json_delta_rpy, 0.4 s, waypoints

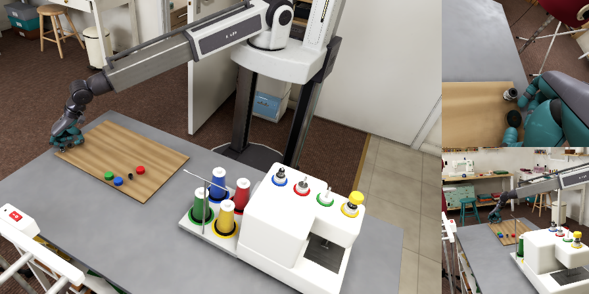R 763 -399 8, -11 9 -99, 77 -62 -14, 16, tips 17 23 104, 17 72 105, 6 36 87, -9 31 78, -18 32 70. Base. Camera 1201 523 798, -65 -39 -65, -56 82 6

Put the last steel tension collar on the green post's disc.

{"arm": {"position": {"x": -0.7, "y": 0.4, "z": -1.8}, "rotation": {"roll": 0.1, "pitch": 0.2, "yaw": 0.1}, "grip": 0.09, "thumb": {"thumb_x": 0.0, "thumb_y": 5.0, "thumb_z": 0.0}, "index": {"index_x": 0.6, "index_y": -6.3, "index_z": 0.3}, "middle": {"middle_x": -0.1, "middle_y": 0.1, "middle_z": 0.3}, "ring": {"ring_x": 0.1, "ring_y": -0.7, "ring_z": -1.5}, "little": {"little_x": 0.4, "little_y": 0.4, "little_z": 0.1}}, "base": {"forward": 0.0, "left": 0.3, "turn_left": 0.0}}
